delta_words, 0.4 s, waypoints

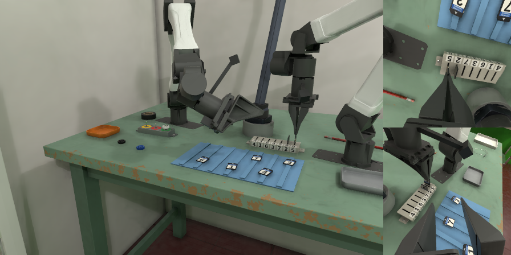R 162 174 672, 87 48 -12, 6 -34 -94, 50. L 289 241 720, 1 100 -1, -89 1 46, 1. Camera 298, -1 30 95, 100 2 0

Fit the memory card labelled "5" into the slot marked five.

R right 0 tipaway 0 L left 1 down 2 away 1 tipaway 0 close 1
